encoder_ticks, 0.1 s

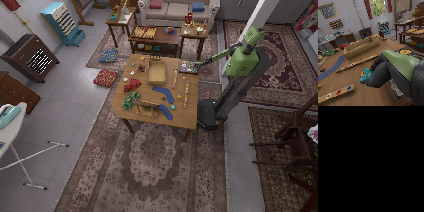R joints -38 46 110 -11 105, 378 -303 132, 47 60 -65, 79 -61 0, 15, tips 16 25 124, 16 64 125, 7 45 63, -10 43 55. Torso joints 793. Base. Camera 760 1033 1482, 5 -49 -87, -100 -5 -3
1620,2573,3302,1920,3242,15,16,25,124,16,64,125,7,45,63,-10,43,55,793,0,0,2048

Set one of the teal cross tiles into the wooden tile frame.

1624,2590,3274,1921,3263,0,18,41,120,18,47,120,7,46,63,-10,43,55,793,0,0,2048
